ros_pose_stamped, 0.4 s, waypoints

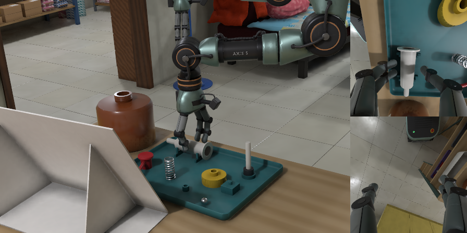R 487 -203 200, 0 0 -100, 0 100 0, 126, tips 0 -75 146, 12 74 147, -12 74 147. L 413 275 48, 0 0 -100, 50 87 0, 49, tips 0 33 146, 12 -32 147, -12 -32 147. Base. Camera 238 1530 645, 16 -91 -38, -99 -14 -7
right_pose: {position: {x: 0.4865, y: -0.2026, z: 0.1997}, orientation: {x: 0.000, y: -1.000, z: 0.000, w: 0.001}}
right_gripper: {position: 0.1261}
right_thumb: {thumb_x: 0.0000, thumb_y: -0.0749, thumb_z: 0.1456}
right_index: {index_x: 0.0115, index_y: 0.0736, index_z: 0.1467}
right_middle: {middle_x: -0.0115, middle_y: 0.0736, middle_z: 0.1467}
left_pose: {position: {x: 0.4125, y: 0.2750, z: 0.0480}, orientation: {x: 0.257, y: 0.966, z: -0.001, w: 0.000}}
left_gripper: {position: 0.0486}
left_thumb: {thumb_x: 0.0000, thumb_y: 0.0335, thumb_z: 0.1459}
left_index: {index_x: 0.0115, index_y: -0.0323, index_z: 0.1466}
left_middle: {middle_x: -0.0115, middle_y: -0.0323, middle_z: 0.1466}
base: {forward: 0.0000, left: 0.0000, turn_left: 0.000}

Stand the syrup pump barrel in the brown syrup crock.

right_pose: {position: {x: 0.4866, y: -0.2028, z: 0.1995}, orientation: {x: 0.000, y: -1.000, z: 0.000, w: 0.001}}
left_pose: {position: {x: 0.4130, y: 0.2740, z: 0.0368}, orientation: {x: 0.257, y: 0.966, z: 0.000, w: 0.002}}
left_gripper: {position: 0.0311}
left_thumb: {thumb_x: 0.0000, thumb_y: 0.0233, thumb_z: 0.1459}
left_index: {index_x: 0.0115, index_y: -0.0238, index_z: 0.1466}
left_middle: {middle_x: -0.0115, middle_y: -0.0238, middle_z: 0.1466}
